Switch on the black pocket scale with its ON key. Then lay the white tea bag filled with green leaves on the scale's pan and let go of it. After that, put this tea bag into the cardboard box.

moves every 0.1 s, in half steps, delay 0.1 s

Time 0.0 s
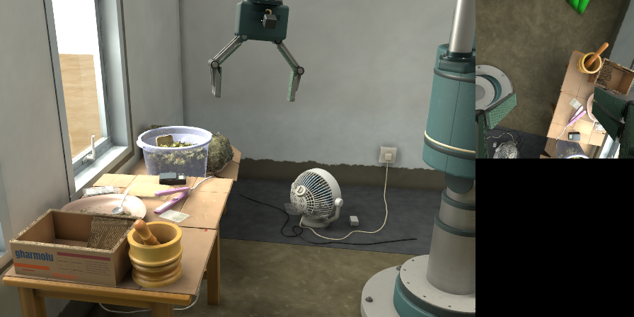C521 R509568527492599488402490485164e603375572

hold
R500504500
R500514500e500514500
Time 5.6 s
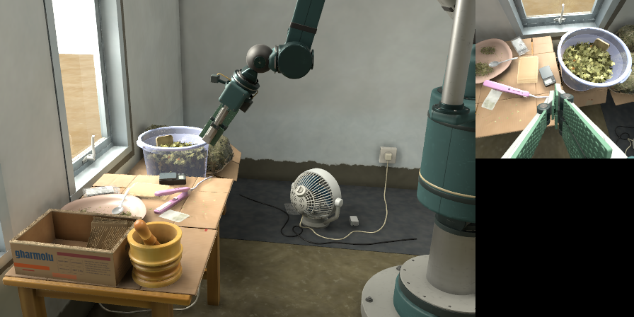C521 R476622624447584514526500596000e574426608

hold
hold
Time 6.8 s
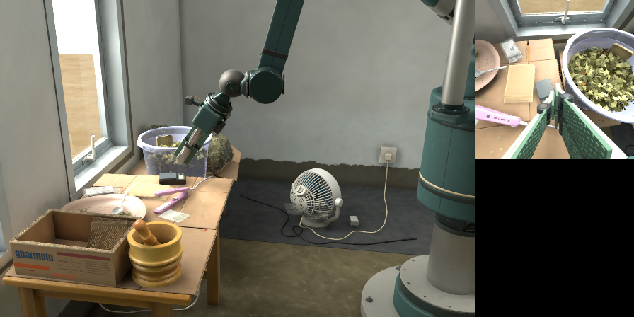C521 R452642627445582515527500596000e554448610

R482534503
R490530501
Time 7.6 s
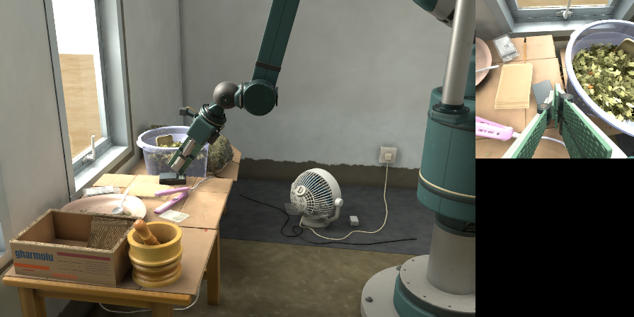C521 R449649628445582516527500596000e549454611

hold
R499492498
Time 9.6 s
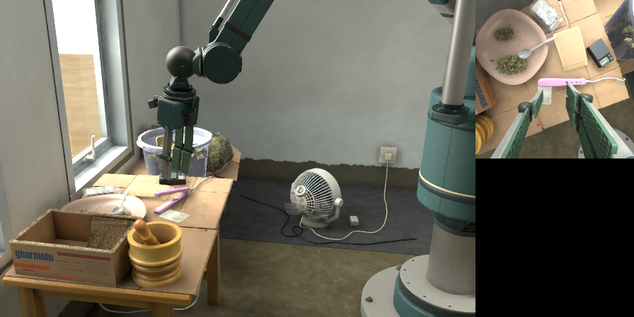C521 R454630570492600504551501586056e560441583

R503524451494502487500
R502522462494500491500
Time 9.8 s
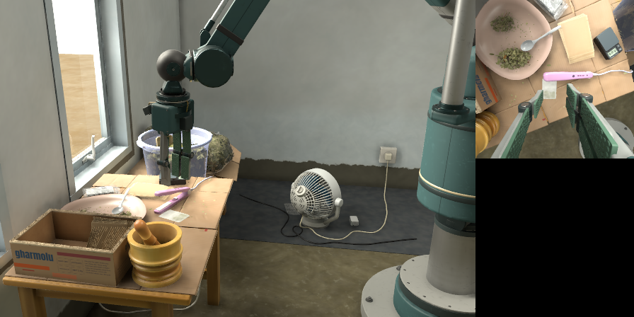C521 R455633565498600502552499586056e558444580

R499518473495500495500
R501508487
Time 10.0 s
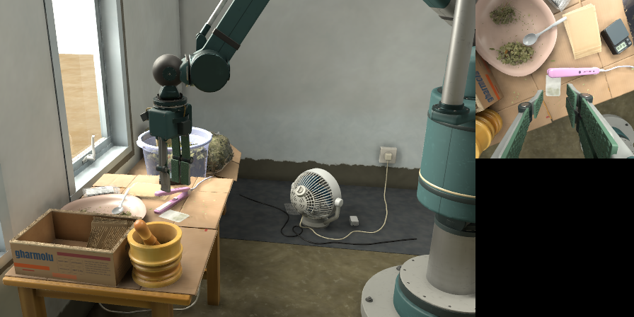C521 R455635561500600501552499585056e556447579

R501502496
hold
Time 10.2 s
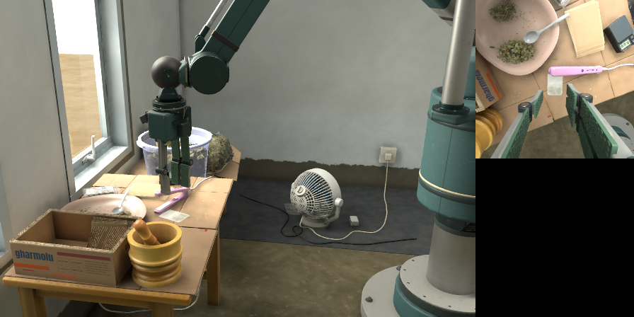C521 R455635561500600500552500585056e556447579

hold
R500518500500500500497
R500536500500500500494
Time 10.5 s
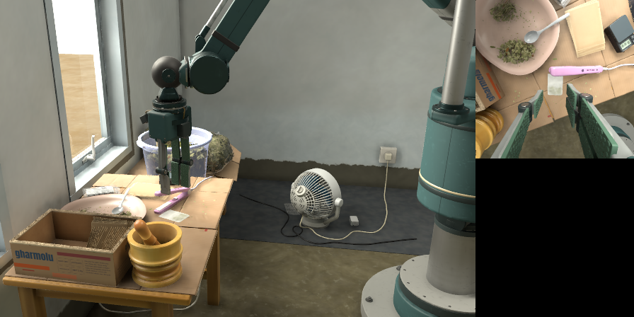C521 R455636561500600500552500585056e555448579

R500550500
R502556501
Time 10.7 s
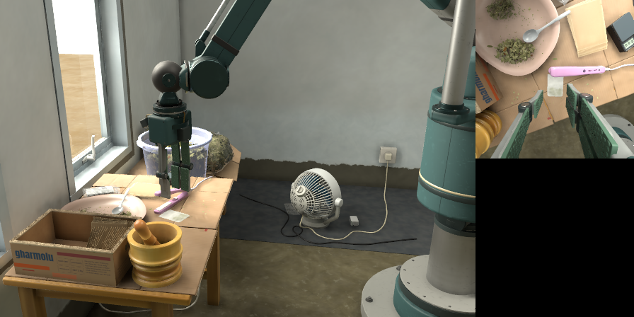C521 R455641561500600500552500585056e553451578

R500558500
R502550499499500498495
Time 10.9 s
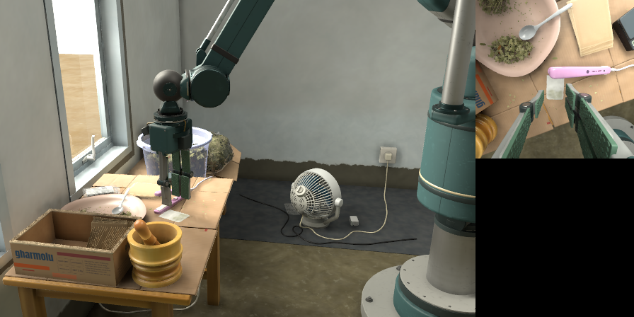C521 R455647561500600500552500586050e550456578

R502540499
R500532500
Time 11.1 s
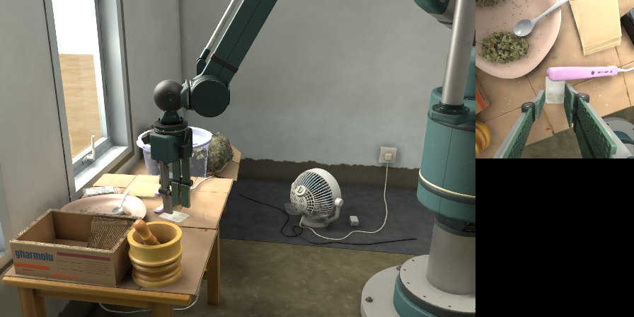C521 R455653561500600500552500585045e547460577

R500522500
R500510500
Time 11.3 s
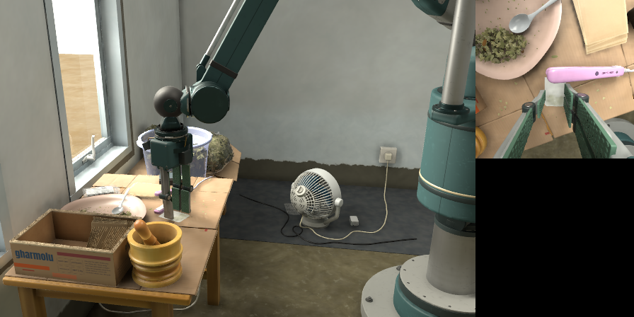C521 R455656561500600500552500586045e546461577

R500508500500500500490
R500508500500500500490
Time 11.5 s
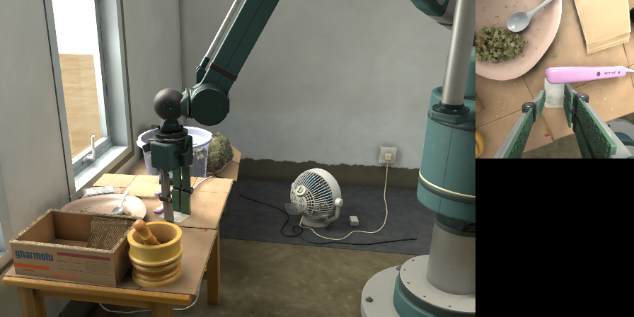C521 R455656561500600500552500585041e546462577

R499506498501500502490
R498506499501500502490
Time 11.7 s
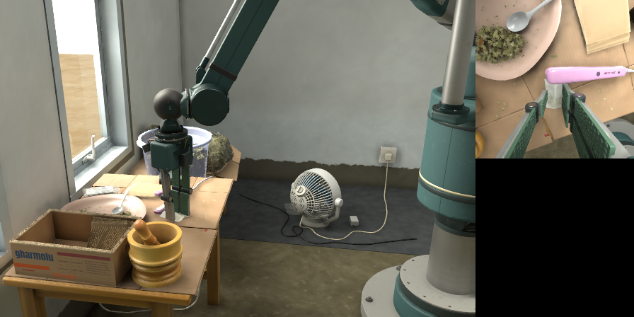C521 R455656561501600500552499586035e546461577

R498506499498500501490
hold
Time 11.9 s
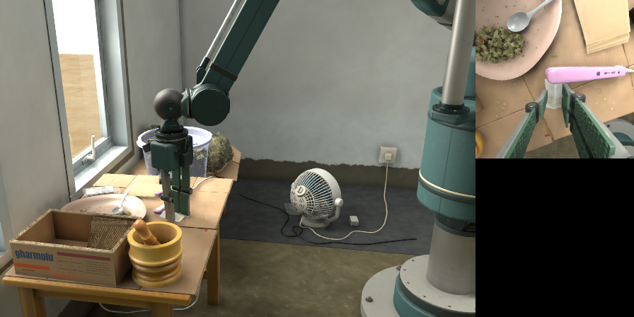C521 R455656561500600500552499586033e546462577

R500506500500500500490
R500506500501500502490
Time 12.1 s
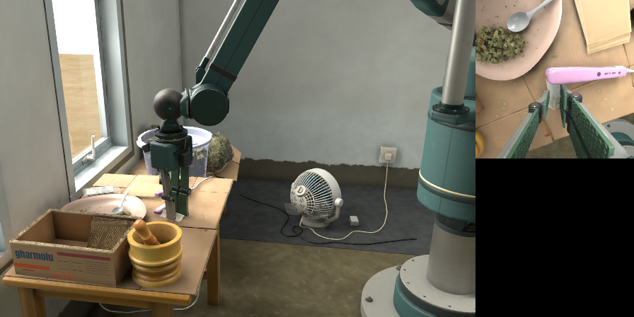C521 R455656561501600500552500586021e546462577

R500506500501500502491
R500506500500500500492
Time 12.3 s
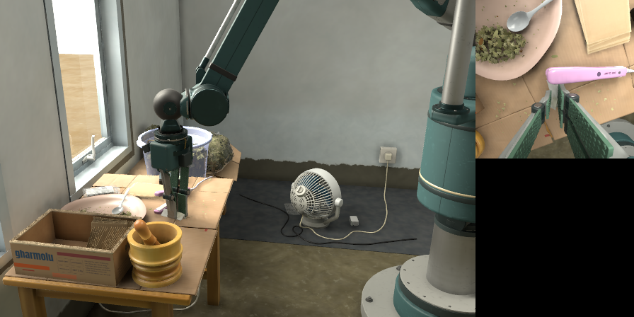C521 R455656561500600500552500586012e546462577

R500506500500500500494
R500506500500500500495
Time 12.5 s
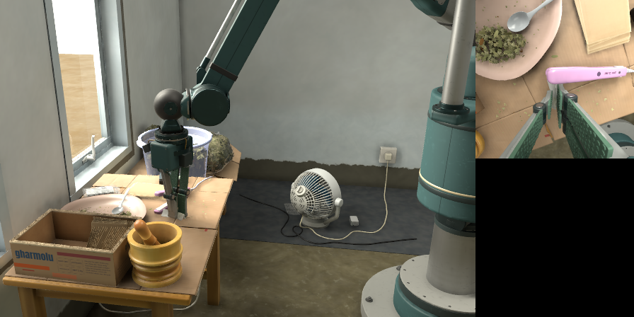C521 R455656561500600500552500586010e546462577

R500506500500500500495
hold
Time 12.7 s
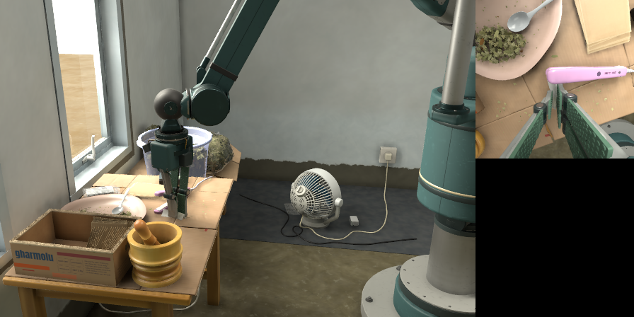C521 R455656561500600500552500586010e546461577

hold
hold
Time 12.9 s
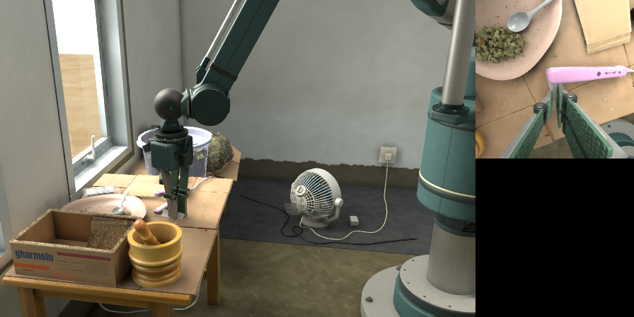C521 R455656561500600500552500585010e546461577

hold
hold
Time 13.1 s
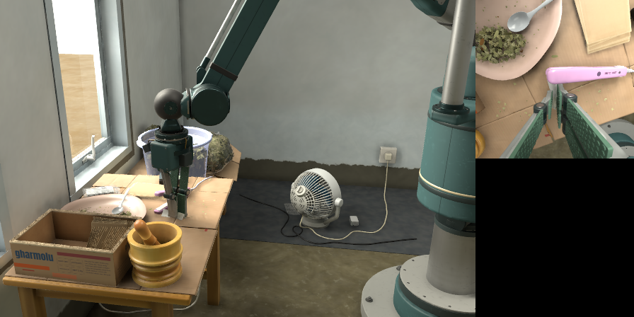C521 R455656561500600500552500585009e546461577

hold
R500486500
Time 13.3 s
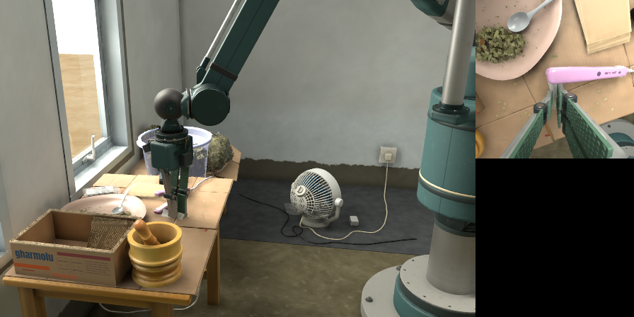C521 R455656561500600500552500585009e546461577

R500464500
R502442499
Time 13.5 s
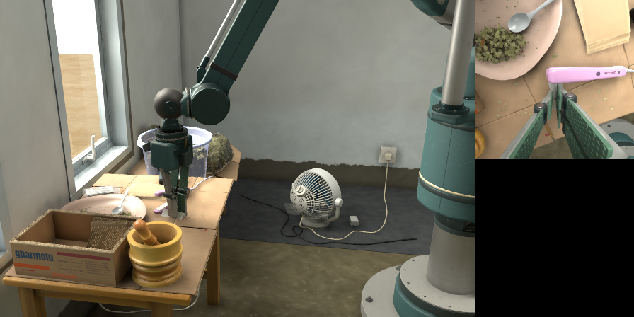C521 R455653561500600500552500585007e548459577

R504428499
R504414499501500502500
